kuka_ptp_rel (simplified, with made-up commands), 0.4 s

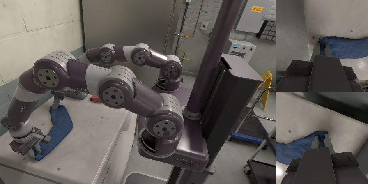R joints -6 74 10 44 28 34 -47, 673 -65 869, 30 30 -91, 54 -84 -9, 21. L joints 7 61 8 76 10 33 -22, 548 231 865, 4 -9 -99, -11 -99 9, 17. Torso joints 767. Base. Camera 85 551 1484, 14 -83 -54, -97 -23 10

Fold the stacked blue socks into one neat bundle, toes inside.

R: PTP_REL {A1 -0.86, A2 -1.15, A3 0.89, A4 1.36, A5 -0.07, A6 -1.55, A7 0.62}
R: GRIP(7.8)
L: PTP_REL {A1 -0.69, A2 -0.23, A3 0.25, A4 0.36, A5 0.43, A6 -0.60, A7 0.28}
L: GRIP(6.9)
